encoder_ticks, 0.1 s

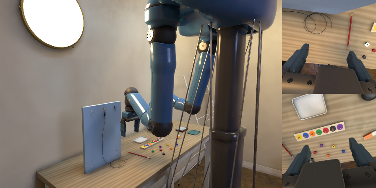R joints 3 8 106 0 -114 -3, 470 -238 981, 0 0 -100, 0 -100 0, 94. L joints -20 -6 122 -1 -113 20, 377 111 982, 6 0 -100, 0 -100 0, 94. Torso joints 801. Camera -380 829 1323, 68 -73 -12, -73 -68 0
2085,2134,3256,2048,753,2011,94,1818,1981,3431,2034,768,2272,94,801

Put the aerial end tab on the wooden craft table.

2085,2134,3257,2048,753,2011,94,1835,1918,3493,2003,856,2250,54,801
